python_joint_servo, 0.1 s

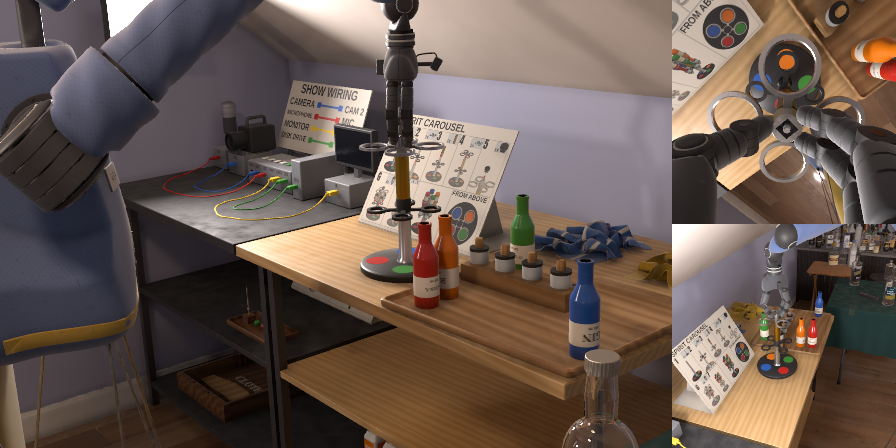R joints 130 -5 -120 82 -62 45 -70, 754 215 300, -2 0 -100, -37 -93 0, 22, tips 0 -23 176, 15 22 178, -15 22 178. Torso joints 580. Base. Camera 169 -1652 663, 22 94 -27, 97 -24 -6
arm.servo_j([2.276, -0.091, -2.093, 1.434, -1.075, 0.790, -1.226])
arm.gripper.move(0.022)
arm.move_thumb(0.000, -0.023, 0.176)
arm.move_index(0.015, 0.022, 0.178)
arm.move_middle(-0.015, 0.022, 0.178)
torso.move(0.580)
base.move(0.000, 0.000, 0.000)

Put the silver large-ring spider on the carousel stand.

arm.servo_j([2.265, -0.088, -2.092, 1.442, -1.069, 0.773, -1.219])
arm.gripper.move(0.007)
arm.move_thumb(0.000, -0.016, 0.174)
arm.move_index(0.015, 0.018, 0.177)
arm.move_middle(-0.015, 0.015, 0.176)
